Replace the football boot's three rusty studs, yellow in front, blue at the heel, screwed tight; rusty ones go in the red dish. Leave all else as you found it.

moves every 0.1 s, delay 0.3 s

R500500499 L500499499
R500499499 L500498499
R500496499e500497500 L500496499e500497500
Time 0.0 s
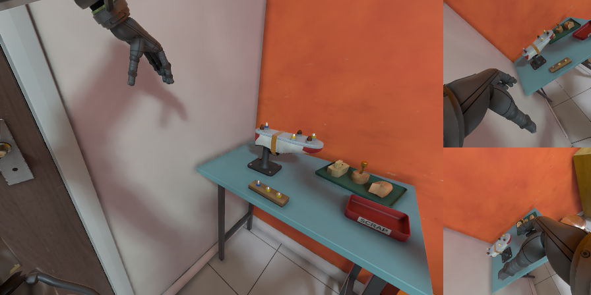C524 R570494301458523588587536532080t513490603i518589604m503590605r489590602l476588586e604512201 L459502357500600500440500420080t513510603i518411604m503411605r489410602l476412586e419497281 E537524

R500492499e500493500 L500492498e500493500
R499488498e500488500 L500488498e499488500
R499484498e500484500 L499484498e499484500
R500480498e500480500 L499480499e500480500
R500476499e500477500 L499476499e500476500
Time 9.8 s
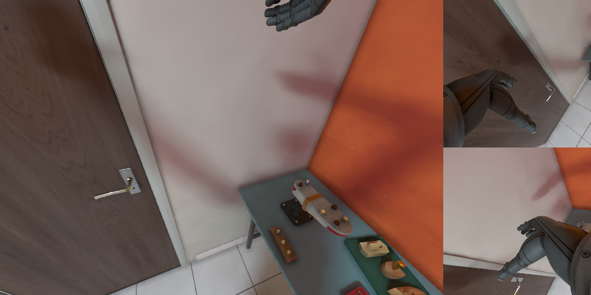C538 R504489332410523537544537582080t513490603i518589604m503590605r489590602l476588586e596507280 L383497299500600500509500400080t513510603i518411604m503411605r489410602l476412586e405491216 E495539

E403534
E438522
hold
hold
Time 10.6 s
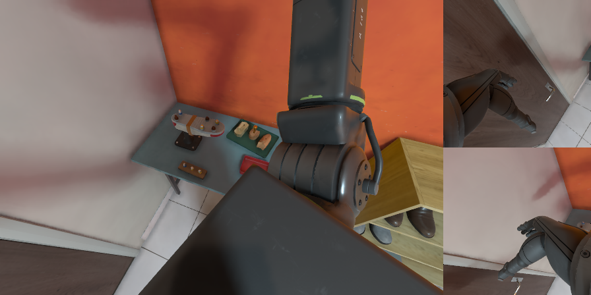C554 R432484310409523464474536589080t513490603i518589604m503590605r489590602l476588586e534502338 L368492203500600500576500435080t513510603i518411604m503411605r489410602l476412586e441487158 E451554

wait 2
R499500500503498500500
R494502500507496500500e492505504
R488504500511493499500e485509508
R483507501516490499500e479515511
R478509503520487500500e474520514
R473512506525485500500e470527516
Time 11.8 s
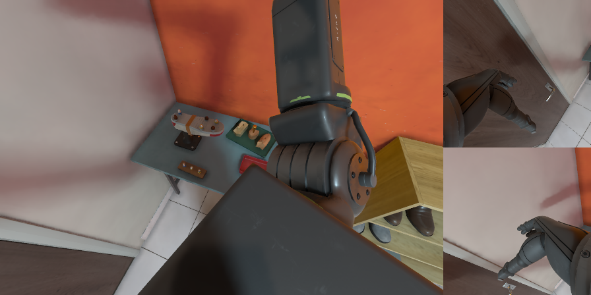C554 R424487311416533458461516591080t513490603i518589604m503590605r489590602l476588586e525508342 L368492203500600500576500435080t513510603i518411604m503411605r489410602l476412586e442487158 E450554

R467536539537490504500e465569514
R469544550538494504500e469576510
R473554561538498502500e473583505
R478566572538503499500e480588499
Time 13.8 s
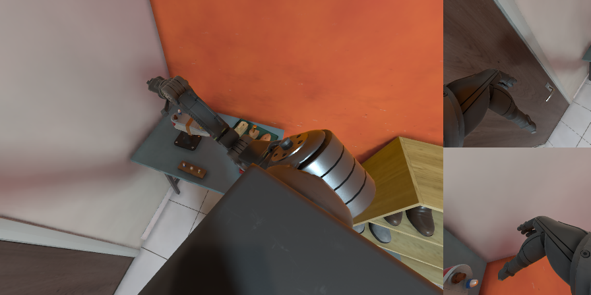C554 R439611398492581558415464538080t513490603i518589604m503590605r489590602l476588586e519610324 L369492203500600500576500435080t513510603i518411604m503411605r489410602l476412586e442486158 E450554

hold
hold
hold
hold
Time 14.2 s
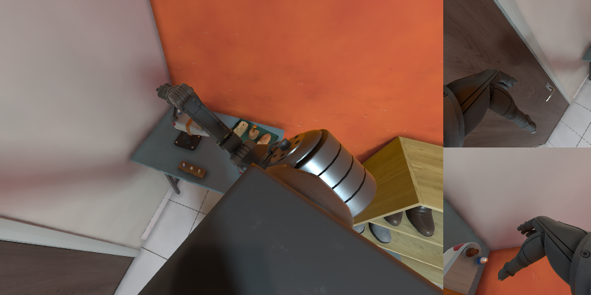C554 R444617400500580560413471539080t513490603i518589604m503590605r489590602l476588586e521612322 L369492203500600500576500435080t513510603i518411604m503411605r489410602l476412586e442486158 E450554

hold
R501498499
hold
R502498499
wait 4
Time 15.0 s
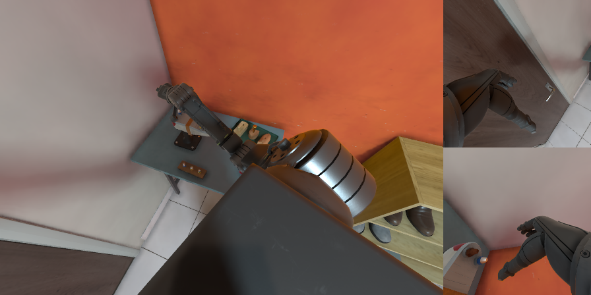C554 R444617399500580560413471539080t513490603i518589604m503590605r489590602l476588586e521612322 L369492203500600500576500435080t513510603i518411604m503411605r489410602l476412586e442486158 E450554

Rr500499500
Ri501500500m501500500r500483501l501493503
Ri502500500r501456489l503469505
Rm502500500r502446464l506449489
Rr502462455l505453465
Rr501486464l504475460
Rl501495474
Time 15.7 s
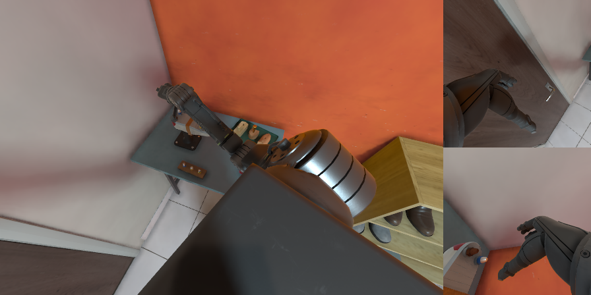C554 R444617399500580560413471539080t513490603i519589604m504590605r490572603l477578590e521612322 L369492203500600500576500435080t513510603i518411604m503411605r489410602l476412586e442486158 E450554

Rl500501491
R501501500t500502501i500495501m500497500r500500498l500500497
R500508499500502500500t500508501i500489501m500492500
R500517498500505500500t500511501i500486501m500488500
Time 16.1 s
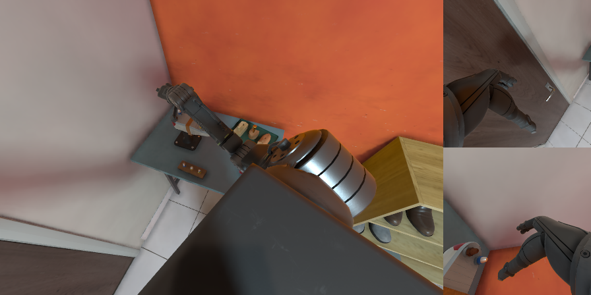C554 R444617399500580560413471539080t513489603i520589604m505590605r491534557l482533553e521612322 L369492203500600500576500435080t513510603i518411604m503411605r489410602l476412586e442486158 E450554

R500531497500510500500t500512501i500488500m500488500
R500541497500513500500t500512500i500489500m500488500
R500541497500512500500t500512500i500489500m500488500
R499532497500509500500t500512500i500488500m500488500
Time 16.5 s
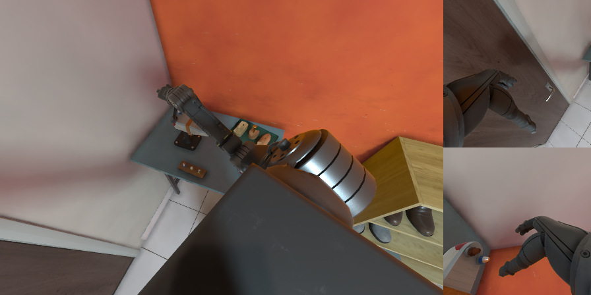C554 R444619399501580560413471541072t513496604i520579606m505583605r491534555l482533550e520612321 L369492203500600500576500435080t513510603i518411604m503411605r489410602l476412586e442486158 E450554

R500519497501506500500t500512500i500489500m500488500
R501509498t500511500i500495500m500492500
Rt500505500i500496500m500495500
Rt500503500m500496500
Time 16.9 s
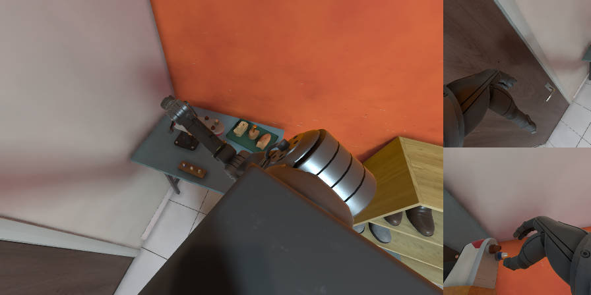C554 R444631399508580559419471551044t513510605i520565606m505568605r491534555l482533550e516616314 L369492203500600500576500435080t513510603i518411604m503411605r489410602l476412586e442486158 E450554

R501500500t500504499i500496499m500497499
Rt501518495i499490497m500491497r500500498l500501498
Rt500501500i501500500m500499500r500500501l501500500
Ri501503501m500501501r500500501
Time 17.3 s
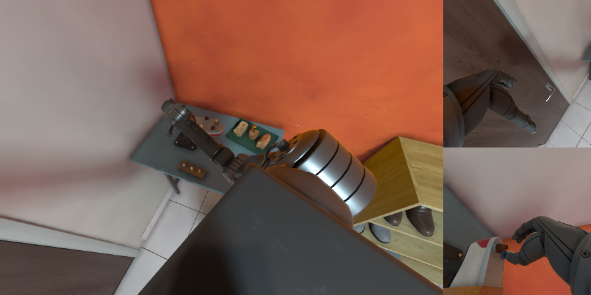C554 R444634398510580559421470553027t513519605i520558606m505559605r491534555l482533550e515617313 L369492203500600500576500435080t513510603i518411604m503411605r489410602l476412586e442486158 E450554

Rl500500501
hold
Rm500501500
hold
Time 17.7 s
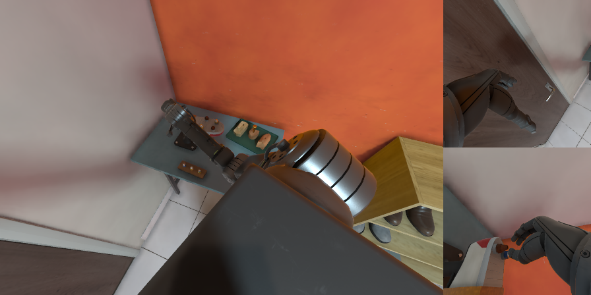C554 R444634398510580559421470553018t513525604i520555605m505556605r491534555l482533550e515617313 L369492203500600500576500435080t513510603i518411604m503411605r489410602l476412586e442486158 E450554

R501502500
R502507500499500500500
R502512500
R502515500
R502515500
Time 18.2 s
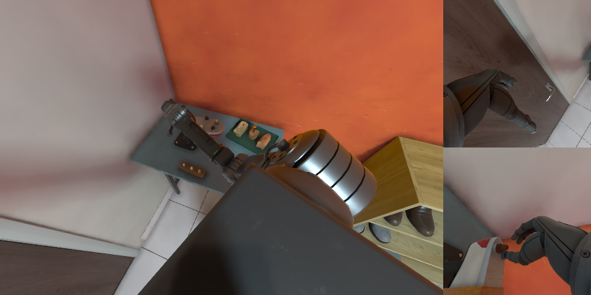C554 R444634398510580559421470553024t513521605i520558606m505558605r491534556l482533550e515617313 L369492203500600500576500435080t513510603i518411604m503411605r489410602l476412586e442486158 E450554

R501514500
R501510500
hold
hold
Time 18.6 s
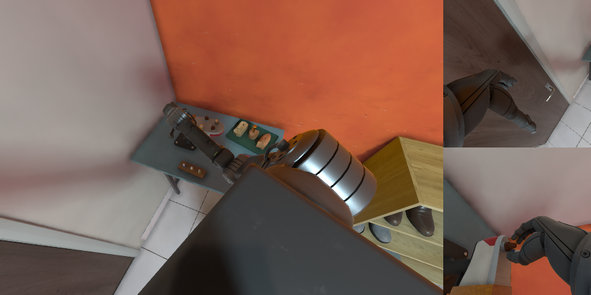C554 R444639398510580559421471554024t513521605i520558606m505558605r491534556l482533550e515617312 L369492203500600500576500435080t513510603i518411604m503411605r489410602l476412586e442486158 E450554

hold
R501501500t501505500i500494500m500495500
hold
Rt501505500i500494500m500495500
Rt501504500i499494500m500495500
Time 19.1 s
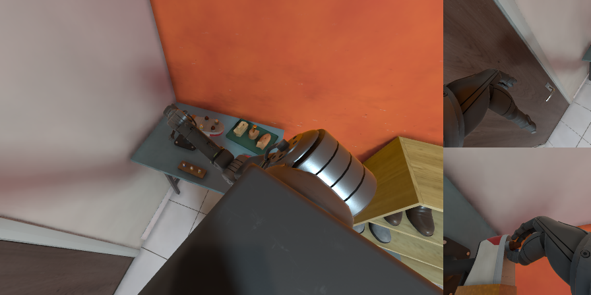C554 R444641399510580559421471554023t512522604i520558606m505558605r491534556l482533550e514617312 L368492203500600500576500435080t513510603i518411604m503411605r489410602l476412586e442486158 E450554

Rt501499500i499499500m500495500
Rm500495500
Rt501509498i499493498m500497499r500500499
Rt502511497m500497498r500500498l501500499
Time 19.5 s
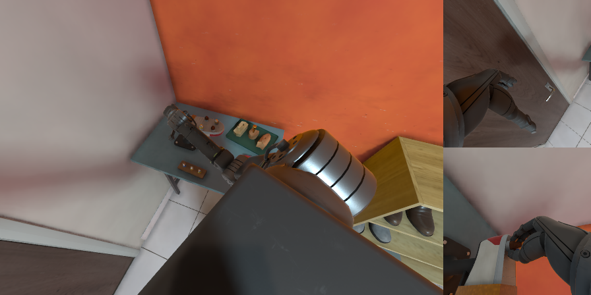C554 R444641398510580559421471554014t512525605i520552606m505552605r491534556l482533550e514617312 L368492203500600500576500435080t513510603i518411604m503411605r489410602l476412586e442486158 E450554

R502500500500496500500t502512497i499493498l501500498
R502500500500488500500t502512497i499492498m500495498r500500498
R503500500500481500500i499492497m499495497l500500498
R503500501500476501500t503512496i499491497m499494497r500501498
R503501501500474501500t503513496i498490497
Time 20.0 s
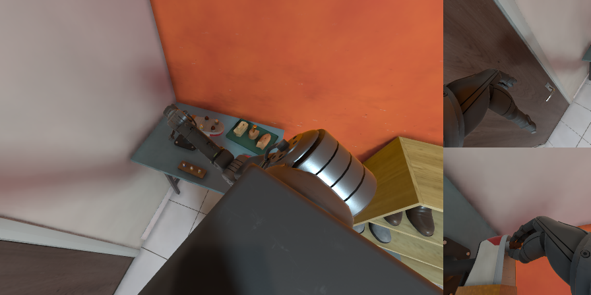C554 R444641398510580559420471553011t512527604i520551606m506550605r491534554l482533549e515617312 L368492203500600500576500435080t513510603i518411604m503411605r489410602l476412586e442486158 E450554

R503500500500474501500t503514495i498490496
R502500500500474500500t502515495i498489496m500495498r500500499
R502501500499473500500t501516494i498487495m500494497l500501499
R501501500499473500500t501518494
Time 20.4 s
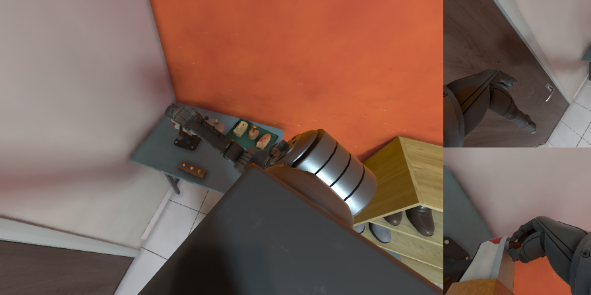C554 R444641399496580560410471533009t512528604i521551606m505549605r492534552l482533547e525614319 L368492203500600500576500435080t513510603i518411604m503411605r489410602l476412586e442486158 E450554

R503502502499474500500t502520492i497490496m500493496
R503502503499475500500e507465528
R503502505500475500500t502522491m500491495r500500499
R501501504500478501500t500510497i499494498m500495498
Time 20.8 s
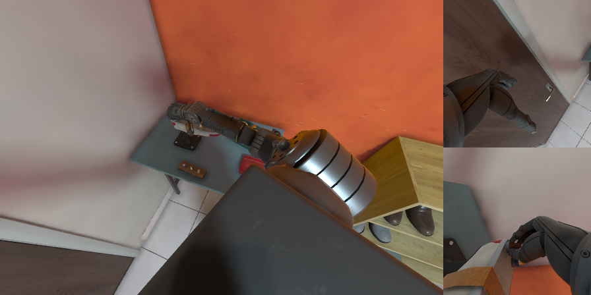C554 R443641398479580556404471506008t513528604i521548605m504549605r492534551l482534547e535603332 L368492203500600500576500435080t513510603i518411604m503411605r489410602l476412586e441486158 E450554

R499500502500484502500t498498501i500497499m500499500r500500501
R499501502500490502500t498497501i500498499m500500499r500500501
R498501501500494501500t497496500i500499499m500501499
R499501501500496500500t497496500i500500499m500502499
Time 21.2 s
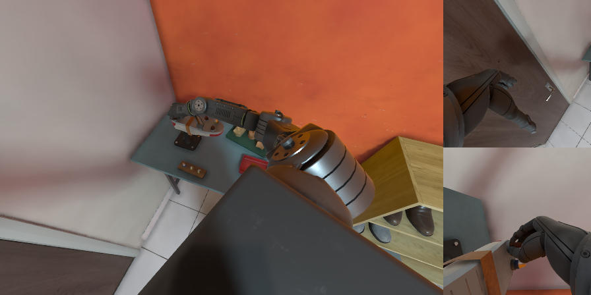C554 R445641399466581548406472480008t515530603i520550606m504551605r492534551l482534546e537595340 L368492203500600500576500435080t513510603i518411604m503411605r489410602l476412586e441486159 E450554

R499500500500496500500t499497500i500501499m500503500
Rt499494501i500507500m500506501r500500501l500500501
R500500500500497500500t499493501i499508500m501505501r500500502l500499502
R500499500498500499500t499493501i499506500l501499502
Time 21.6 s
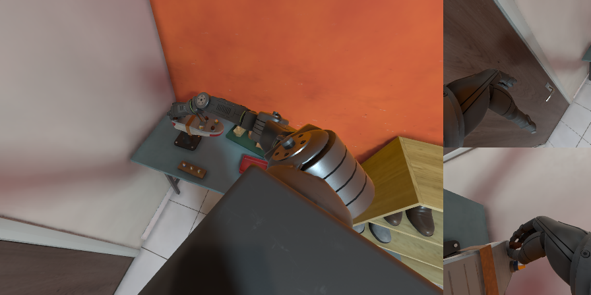C554 R444641399461581544409471472013t513526604i521551605m504552605r492534552l482534546e535596339 L368492203500600500576500435080t513510603i518411604m503411605r489410602l476412586e442486158 E450554

R500498500493504496500t500493501i499501500m501501500r500500502l501499502
R499497500488509493500
R499497500485512491500t501495501r500500501l500500501
R499497500484513490500t502496500r500500501l500500501
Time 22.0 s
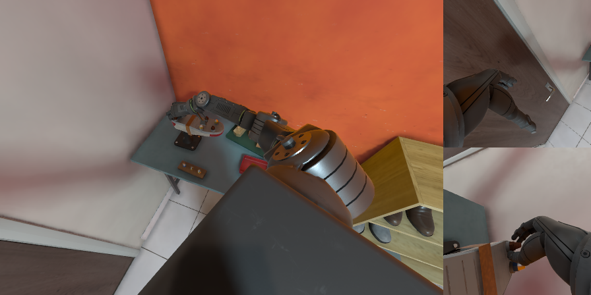C554 R444641399460581543409471469023t512522604i520558605m505557606r492534553l482533548e534596339 L368492203500600500576500435080t513510603i518411604m503411605r489410602l476412586e442486158 E450554

R499497500483514490500
R499497501483514490500t503498500
R499497501484514491500t501502500
R499498501484514491500t500505500
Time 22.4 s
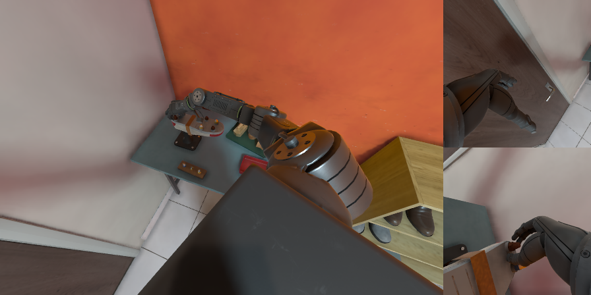C554 R444641399471590534404476484027t511517605i520557605m505557605r492534555l482533549e533591342 L369492203500600500576500435080t513510603i518411604m503411605r489410602l476412586e442486158 E450554

R499498501484514491500
R499499501484514490500
R499500501484513490500
R498500496486511492500
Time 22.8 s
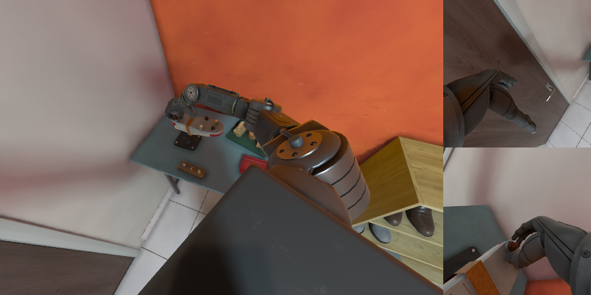C554 R444641399486597520401485503027t513518605i520557605m505557605r492534555l482533550e529587344 L369492203500600500576500435080t513510603i518411604m503411605r489410602l476412586e442486158 E450554

R497500488491507495500e494494502
R495499485t500501500m500499500
R493499489t501512497i499495499m500494498r500500499l500500499
R494499504t500502500i500499500m500498500r500499500l500500501
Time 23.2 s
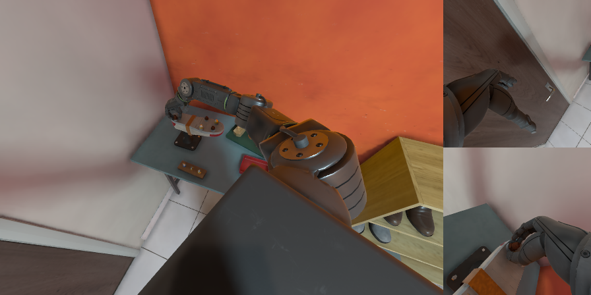C554 R444641399498600503402497519024t513521605i520557605m505557605r492534555l482533550e522585345 L369492203500600500576500435080t513510603i518411604m503411605r489410602l476412586e442486158 E450554

R499499523t501510497i500496499m500495498l500500499
R507499530t502521492i499490497m499490496r500500498l500500498
R517499524t497497501i500500501m500502501r500500501l501500500
R518499511t491496502l500500501
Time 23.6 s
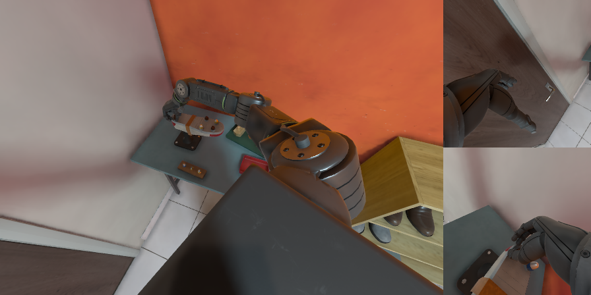C554 R442641395500600500402500522014t513527603i519555605m505554604r492534555l482533550e521584346 L369492202500600500576500435080t513510603i518411604m503411605r489410602l476412586e442486158 E450554

R512500496t485492502
R504502481t485496500
R498501469t495500500
R493498471t499501500
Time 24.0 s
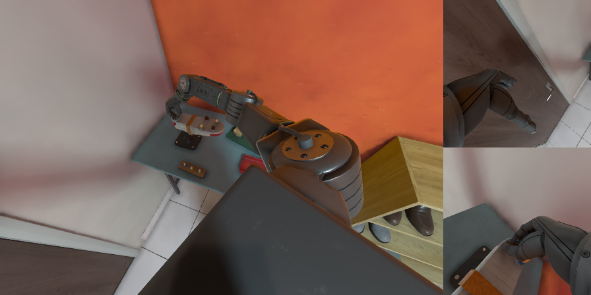C554 R445640403500600500402500522015t523525604i519553605m505553605r492534555l482533549e516582347 L368493203500600500576500435080t513510603i518411604m503411605r489410602l476412586e442486160 E450554

R487498483i500498499
R488499505m500498499
R494499528t501501500
R505500534
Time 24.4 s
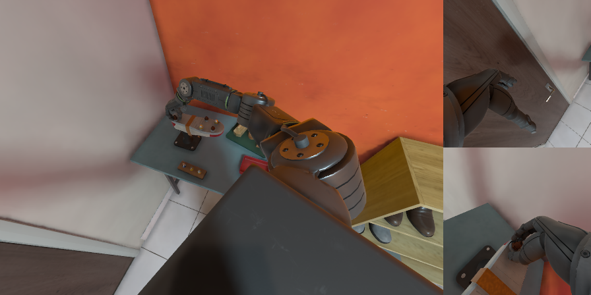C554 R445641395500600500402500522021t511522605i520556606m505557606r492534556l482533550e524584345 L369492202500600500576500435080t513510603i518411604m503411605r489410602l476412586e442486157 E450554

R516500525
R518500507
R512499488t499502499
R503498474
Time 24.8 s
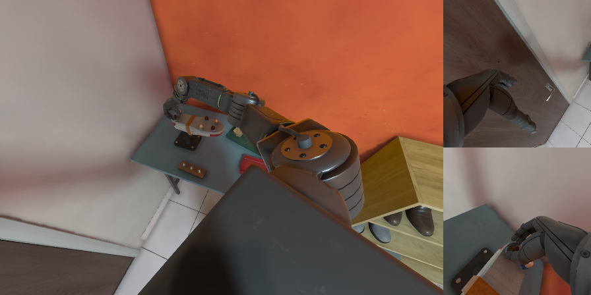C554 R442641401500600499402500522023t515519606i520555605m505555605r492534556l482533550e515583346 L368492203500600500576500435080t513510603i518411604m503411605r489410602l476412586e442486158 E450554

R496499467
R491500472e514502500
R487500485i500497500
R488499506i500499500m501496499
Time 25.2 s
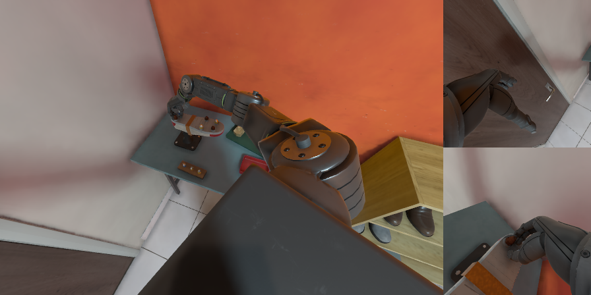C554 R446641400500600500402500522020t513524604i520558606m505555605r492534556l482533550e521583345 L369492202500600500576500435080t513510603i518411604m503411605r489410602l476412586e442486157 E450554

R495499528m500499500
R502499532
R508500522t499500500
R508499510t496504499
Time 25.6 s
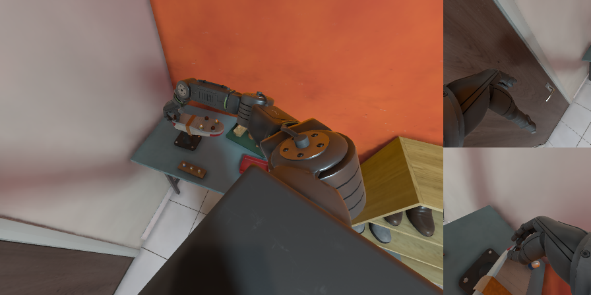C554 R442641395500600500402500522019t512524604i520555605m505556605r492534556l482533550e522584346 L369492202500600500576500435080t513510603i518411604m503411605r489410602l476412586e442486158 E450554

hold
Rt500501500
hold
hold
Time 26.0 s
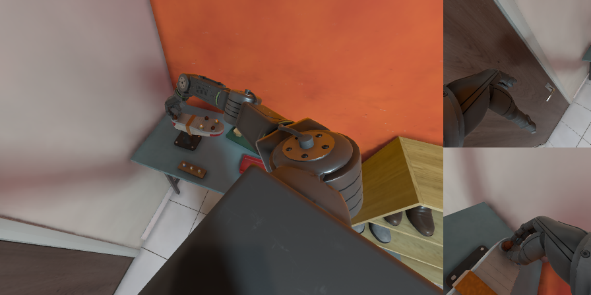C554 R443641403500600499402500522020t513523604i520555605m505555605r492534556l482533550e514581345 L368492203500600500576500435080t513510603i518411604m503411605r489410602l476412586e442486158 E450554

hold
hold
R501500499
hold
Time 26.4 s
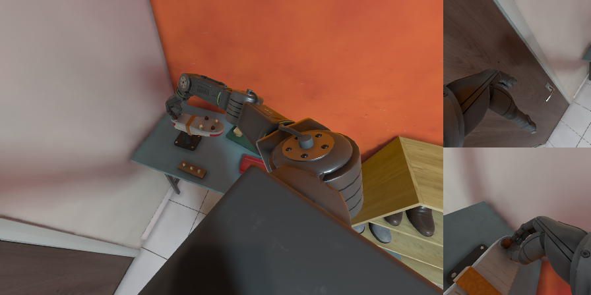C554 R444640403500600500402500522019t513523604i520555605m505555605r492534556l482533550e515582346 L369492202500600500576500435080t513510603i518411604m503411605r489410602l476412586e442486158 E450554

hold
hold
R507499500
R512499500501500500500
